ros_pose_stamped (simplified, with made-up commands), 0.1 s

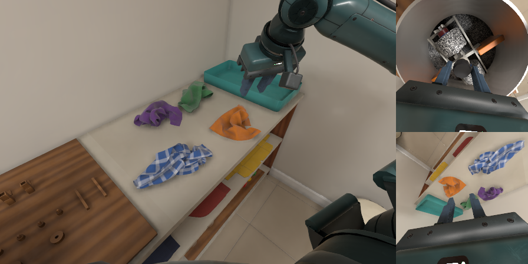R 407 -342 1212, 41 -13 -90, 19 98 -5, 36. L 319 488 1067, 0 0 -100, -89 46 0, 46. Base. Camera 104 -38 1431, 67 -34 -66, -46 -89 0
right_pose: {position: {x: 0.4068, y: -0.3417, z: 1.2120}, orientation: {x: 0.085, y: 0.971, z: -0.047, w: 0.217}}
right_gripper: {position: 0.0357}
left_pose: {position: {x: 0.3189, y: 0.4881, z: 1.0667}, orientation: {x: -0.520, y: 0.854, z: 0.000, w: 0.003}}
left_gripper: {position: 0.0460}
base: {forward: 0.0000, left: 0.0000, turn_left: 0.000}

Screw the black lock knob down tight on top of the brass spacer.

right_pose: {position: {x: 0.4069, y: -0.3417, z: 1.2120}, orientation: {x: 0.085, y: 0.971, z: -0.047, w: 0.217}}
left_pose: {position: {x: 0.3186, y: 0.4881, z: 1.0664}, orientation: {x: -0.581, y: 0.814, z: 0.000, w: 0.003}}
left_gripper: {position: 0.0060}
base: {forward: -0.0001, left: 0.0001, turn_left: 0.000}
